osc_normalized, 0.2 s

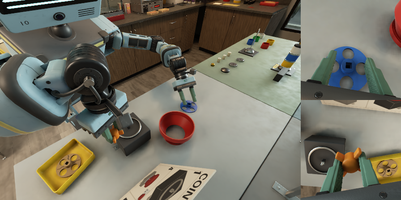R 555 -192 216, 0 0 -100, 2 -100 0, 27. L 644 226 41, 61 -44 -66, -58 -81 0, 49. Base. Camera 767 -310 550, -41 59 -69, 84 54 -3

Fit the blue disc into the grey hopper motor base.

[0.000, 0.000, 0.000, 0.000, 0.000, 0.000, 1.00, 0.000, -0.006, -0.084, 0.000, 0.000, 0.000, 0.11, 0.000, 0.000, 0.000]
